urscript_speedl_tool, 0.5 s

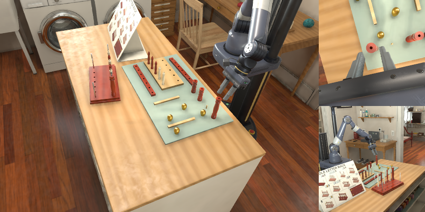R 313 738 816, -40 90 -18, -41 0 91, 36. Base. Camera 891, 3 71 70, 100 -4 0

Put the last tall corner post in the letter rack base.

speedl(in_tool([0.003, 0.000, 0.035, 0.00, 0.00, 0.00]), a=5)
rq_move(172)
set_base([0.000, 0.000, 0.000])
